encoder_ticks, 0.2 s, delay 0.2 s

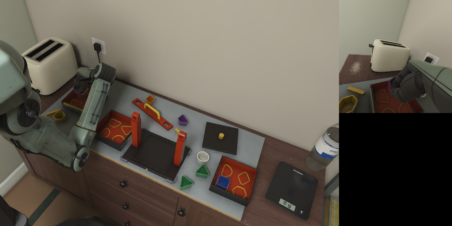R joints -7 14 112 43 -96 -20, 538 231 919, -17 34 -93, 65 75 15, 0, tips 20 47 148, 23 64 150, 8 53 77, -13 50 68. Torso joints 611. Base. Camera -177 -501 1798, 64 25 -72, 42 -90 7
1972,2206,3317,2542,957,1817,0,20,47,148,23,64,150,8,53,77,-13,50,68,611,0,0,2048

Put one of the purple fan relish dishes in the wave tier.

1950,2181,3298,2560,968,1772,0,22,58,144,24,52,146,8,53,77,-13,52,67,611,0,0,2048
